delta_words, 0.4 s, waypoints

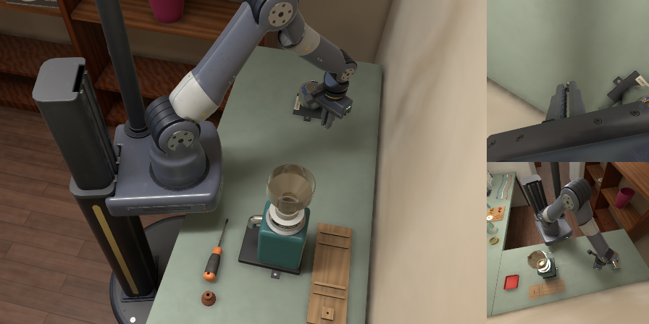R 264 1012 943, -1 100 0, -70 -1 72, 8. Base. Camera 1164, 1 79 61, 100 -1 0

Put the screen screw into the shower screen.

R left 7 down 7 away 117 ccw 26 close 8
